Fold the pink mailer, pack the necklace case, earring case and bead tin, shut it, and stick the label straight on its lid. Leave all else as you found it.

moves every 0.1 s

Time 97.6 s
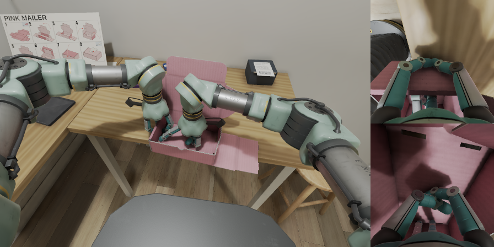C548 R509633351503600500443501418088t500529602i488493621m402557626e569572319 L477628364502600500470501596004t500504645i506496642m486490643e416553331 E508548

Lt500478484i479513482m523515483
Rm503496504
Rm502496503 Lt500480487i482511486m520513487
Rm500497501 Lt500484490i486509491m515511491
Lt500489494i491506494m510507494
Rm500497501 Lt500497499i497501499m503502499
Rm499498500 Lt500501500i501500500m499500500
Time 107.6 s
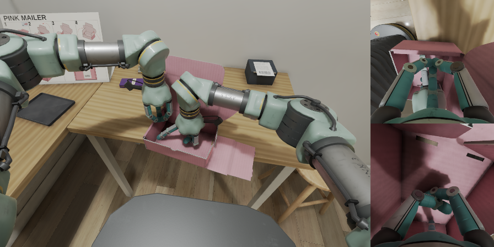C548 R507632352504600499443502418089t500529602i488492621m401555626e567571319 L480610362500600501477499597000t500506645i503497646m493498646e417542331 E508548

Rm498498499
R500498497m503500502
Rm504502502 L501500498
L501503499
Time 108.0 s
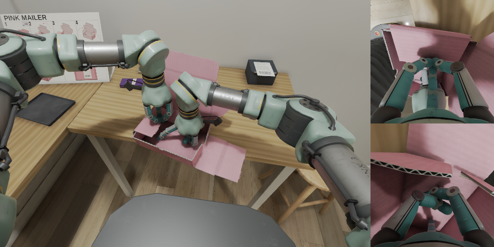C548 R507632351505600499443502418088t500529601i488493621m402554627e566570319 L480610361500600500477500597000t500506645i503497646m493498646e417542331 E508548

Rm502504500 L501507499
Rm502505499 L501509499
Rm501505499 L501511499
L500512499
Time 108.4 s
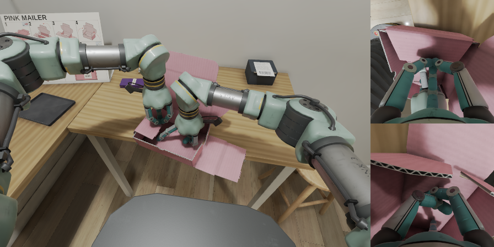C548 R507632351505600499443502418089t500529601i488493621m403560625e566570319 L481613361500600500477500597000t500505645i503496646m493498647e417543331 E508548

Rm499499500
Rm500497501 L500507499
Rm499497500
Rm500497501
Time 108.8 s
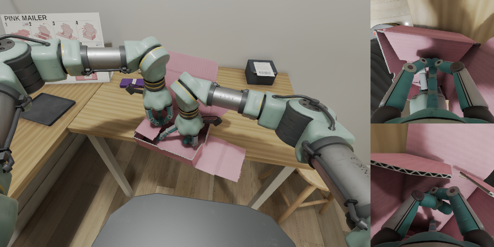C548 R507632351505600499443502418088t500529602i488493621m403557626e566570320 L481614362500600501477499597000t500505645i503496646m493497647e418544332 E508548

Rm501495503
Lt500482489i476516480m526514479
Rm501496502 Lt500488493i483512487m519510486
Rm502498502 Lt500495497i490507494m510506493
Rm502500501 Lt500500499i497503498m504502497
R502499499m501503500 Lt500491495i486510490m516509489
R505493498m500505498 L499502499t500482489i475516479m527515478
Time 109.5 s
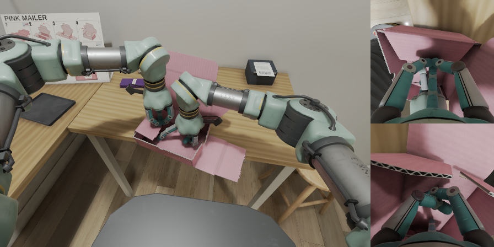C548 R507632352505600499443502418087t500529601i488493621m403555628e566570320 L481614362500600501477499597000t500506645i503495646m492497647e418544332 E508548

R509485496m499506497 L499500499t500477484i470519471m532518471
R511475494m499503498 Li470520472
R512467493m500499500e512484502 L500500498t500478485m532517472
R511460494m500497502
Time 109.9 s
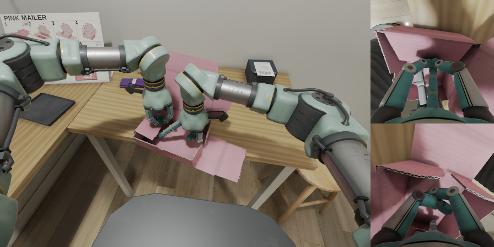C548 R511623350505600499443502418088t500529601i488493621m403559626e570566319 L480614361500600500477500597000t500505644i502495646m492498646e417544331 E508548

R509454495501499500500m500497501 Lt500477485m533517472
R508452494503496501500
R508455492507492502500
R512464488515485504500
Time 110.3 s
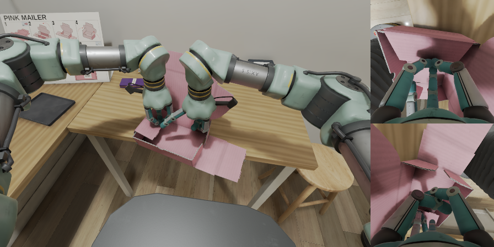C548 R513608348503600505448506415088t500529602i488492621m403556627e575557320 L481613361500600501477500597000t500505645i502495646m493498647e417544331 E508548

R516475485523478506500 Lt500480487i473518476m530515475
R519483482529473508500 Lt500486491i480514484m523512483
R520486481532470509500 Lt500492495i487510491m515508490
R520488481532469509500 Lt500499499i495505497m506503496
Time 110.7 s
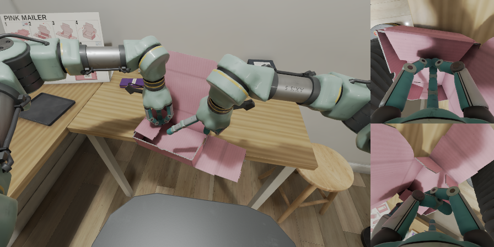C548 R519601344488592537474533409088t500529601i488493621m403556627e592556315 L480613361500600500477500597000t500506645i503495646m492498647e417544331 E508548

R520489481532468509500 Lt500501500i498503499m504502498
R518491482532468509500 Lt500491495i486510490m516508489
R517493484533468509500 Lt500481488i475516478m528514478
R513497488533468510500 Lt500476484i470519471m533517471
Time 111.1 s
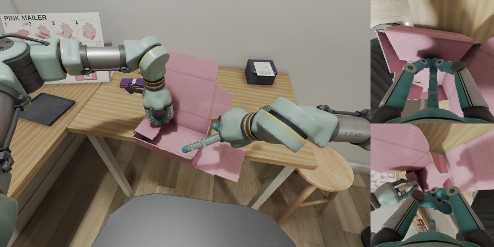C548 R524598339460570559502565424088t500529601i488493621m403556627e614565300 L480613361500600500477500597000t500505644i502495646m492499646e417544331 E508548

R510501491533468510500e551548428
R507505494532469509500e539550428 Li472520472
R505507496531470509500e528544434 Lt500478485m533516472
R504507498529473508500e519526450
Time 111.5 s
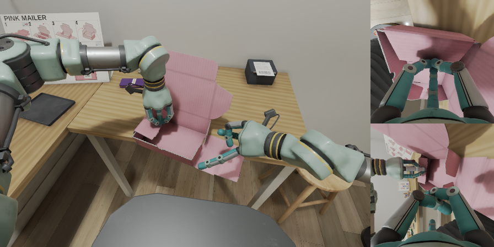C548 R526599337434545560516586452088t500529601i488493621m403556627e629581277 L480613361500600500477500597000t500505644i501494646m492499646e417544331 E508548

R503507499527475508500 Lt500477485i472521472
R501505500525477508500
R501505500523479507500 Lt500480487i475519476m530514476
R502503501521481507500 Lt500486491i481515484m524510483
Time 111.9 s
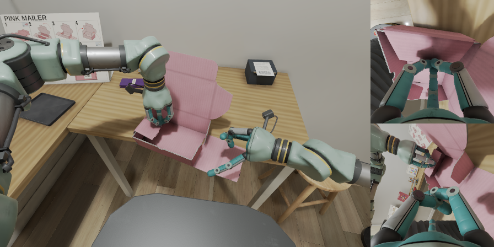C548 R526601337415522549516597485088t500529601i488493621m403556627e634578270 L480613362500600500477500597000t500504644i501494646m492499646e417544331 E508548

R502503501520483506500 Lt500493495i489511491m516505490
R501502500517484505500 Lt500499499i497506497m508500497
R500502498513487503500 Lt500501500i499504498m505499498
R499501498508491502500 Lt500497499i494507496m510502496
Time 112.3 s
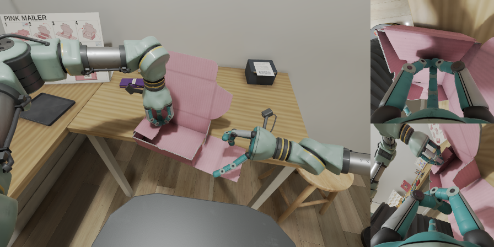C548 R527602337406507534511599510088t500529602i488493621m403556627e633568278 L480614361500600500477500597000t500506644i503493646m491497647e417544331 E508548

R499500498 Lt500487493i482514486m522510485
Lt500479486i472520473m532515473
Lt500477484i471521471m533516471
Lt500478485i472521472m533515472
